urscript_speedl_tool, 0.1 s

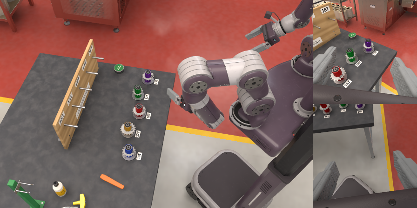R 451 958 1003, -71 70 4, 7 2 100, 94. L 125 994 762, -47 34 82, 88 26 40, 94. Base. Camera 1252, 2 82 57, 100 -3 0

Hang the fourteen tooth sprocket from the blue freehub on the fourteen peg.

speedl(in_tool([0.006, -0.011, 0.003, 0.00, 0.00, 0.00]), a=5) # right
rq_move(0) # right
speedl(in_tool([-0.007, -0.010, -0.004, 0.00, 0.00, 0.00]), a=5) # left
rq_move(0) # left
set_base([0.000, 0.000, 0.00])
